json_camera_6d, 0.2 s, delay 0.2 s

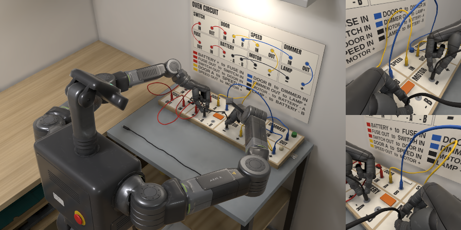R 224 25 1671, -47 48 74, 37 -65 66, 0, tips 16 38 124, 16 55 126, 6 44 67, -10 41 59, -21 41 53. L 133 -25 1739, 19 97 12, -96 21 -18, 0, tips 16 -36 125, 17 -54 126, 7 -44 66, -10 -41 59, -22 -41 54. Base. Camera 1186, -5 -76 -65
{"right": {"position": [0.224, 0.025, 1.671], "rotation": [-0.801, -0.585, -0.124, 0.374, -0.652, 0.659], "gripper": 0.000, "thumb": [0.016, 0.038, 0.124], "index": [0.016, 0.055, 0.126], "middle": [0.006, 0.044, 0.067], "ring": [-0.010, 0.041, 0.059], "little": [-0.021, 0.041, 0.053]}, "left": {"position": [0.133, -0.025, 1.739], "rotation": [0.204, 0.077, -0.976, -0.960, 0.213, -0.184], "gripper": 0.000, "thumb": [0.016, -0.036, 0.125], "index": [0.017, -0.054, 0.126], "middle": [0.007, -0.044, 0.066], "ring": [-0.010, -0.041, 0.059], "little": [-0.022, -0.041, 0.054]}, "base": [0.000, 0.000, 0.000]}

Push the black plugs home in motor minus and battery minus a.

{"right": {"position": [0.226, 0.039, 1.682], "rotation": [-0.801, -0.586, -0.120, 0.373, -0.646, 0.666], "gripper": 0.000, "thumb": [0.015, 0.047, 0.122], "index": [0.017, 0.048, 0.123], "middle": [0.006, 0.044, 0.066], "ring": [-0.010, 0.041, 0.059], "little": [-0.021, 0.041, 0.053]}, "left": {"position": [0.133, -0.013, 1.752], "rotation": [0.208, 0.079, -0.975, -0.960, 0.207, -0.188], "gripper": 0.000, "thumb": [0.016, -0.044, 0.122], "index": [0.018, -0.046, 0.123], "middle": [0.007, -0.044, 0.066], "ring": [-0.010, -0.041, 0.059], "little": [-0.021, -0.041, 0.053]}, "base": [0.000, 0.000, 0.000]}
